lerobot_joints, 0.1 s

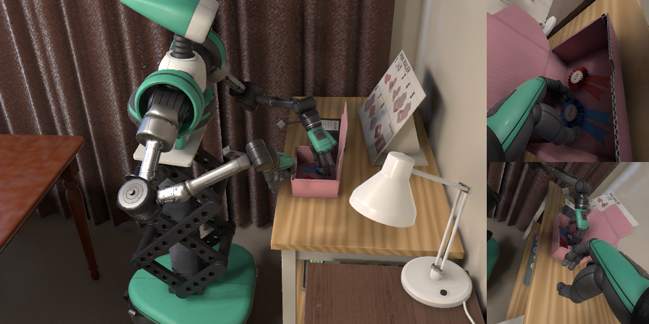R joints -12 57 29 125 -76 81 130, 359 -275 939, 6 17 -98, 31 93 18, 31, tips 15 24 124, 24 70 125, 6 70 125, -10 40 66, -22 39 59. L joints 39 27 -45 106 43 -66 -12, 492 3 820, 15 0 -99, -49 87 -7, 56, tips 15 -13 124, 24 -83 126, 6 -84 126, -10 -42 56, -22 -42 51. Torso joints 235. Base. Camera 475 -1549 1798, -14 84 -52, 99 13 -5
{"right_j1.pos": -12.4, "right_j2.pos": 57.5, "right_j3.pos": 28.8, "right_j4.pos": 125.3, "right_j5.pos": -76.2, "right_j6.pos": 80.6, "right_j7.pos": 129.5, "right_grip.pos": 32, "right_thumb_x.pos": 14.7, "right_thumb_y.pos": 24.2, "right_thumb_z.pos": 124.3, "right_index_x.pos": 23.9, "right_index_y.pos": 69.6, "right_index_z.pos": 125.5, "right_middle_x.pos": 6.5, "right_middle_y.pos": 70.0, "right_middle_z.pos": 125.0, "right_ring_x.pos": -10.3, "right_ring_y.pos": 40.3, "right_ring_z.pos": 65.7, "right_little_x.pos": -21.8, "right_little_y.pos": 38.8, "right_little_z.pos": 59.2, "left_j1.pos": 38.7, "left_j2.pos": 26.8, "left_j3.pos": -45.3, "left_j4.pos": 106.3, "left_j5.pos": 42.7, "left_j6.pos": -65.8, "left_j7.pos": -12.5, "left_grip.pos": 58, "left_thumb_x.pos": 14.8, "left_thumb_y.pos": -13.1, "left_thumb_z.pos": 124.2, "left_index_x.pos": 23.9, "left_index_y.pos": -83.3, "left_index_z.pos": 125.6, "left_middle_x.pos": 6.4, "left_middle_y.pos": -84.2, "left_middle_z.pos": 126.1, "left_ring_x.pos": -10.4, "left_ring_y.pos": -42.3, "left_ring_z.pos": 56.3, "left_little_x.pos": -21.9, "left_little_y.pos": -41.6, "left_little_z.pos": 51.4, "t1.pos": 234.6, "forward.pos": 0.0, "left.pos": 0.0, "turn_left.pos": 0.0}

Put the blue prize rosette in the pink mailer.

{"right_j1.pos": -12.4, "right_j2.pos": 57.5, "right_j3.pos": 28.8, "right_j4.pos": 125.4, "right_j5.pos": -76.2, "right_j6.pos": 80.6, "right_j7.pos": 129.6, "right_grip.pos": 32, "right_thumb_x.pos": 14.8, "right_thumb_y.pos": 23.9, "right_thumb_z.pos": 124.4, "right_index_x.pos": 24.0, "right_index_y.pos": 70.1, "right_index_z.pos": 125.5, "right_middle_x.pos": 6.5, "right_middle_y.pos": 69.9, "right_middle_z.pos": 125.0, "right_ring_x.pos": -10.4, "right_ring_y.pos": 40.1, "right_ring_z.pos": 65.8, "right_little_x.pos": -21.2, "right_little_y.pos": 38.9, "right_little_z.pos": 58.9, "left_j1.pos": 39.4, "left_j2.pos": 26.8, "left_j3.pos": -44.9, "left_j4.pos": 107.3, "left_j5.pos": 43.1, "left_j6.pos": -67.1, "left_j7.pos": -11.9, "left_grip.pos": 60, "left_thumb_x.pos": 14.9, "left_thumb_y.pos": -12.1, "left_thumb_z.pos": 124.3, "left_index_x.pos": 23.9, "left_index_y.pos": -82.6, "left_index_z.pos": 125.6, "left_middle_x.pos": 6.4, "left_middle_y.pos": -83.6, "left_middle_z.pos": 126.0, "left_ring_x.pos": -10.1, "left_ring_y.pos": -42.2, "left_ring_z.pos": 56.4, "left_little_x.pos": -21.2, "left_little_y.pos": -40.7, "left_little_z.pos": 52.1, "t1.pos": 234.5, "forward.pos": 0.0, "left.pos": 0.1, "turn_left.pos": 0.0}
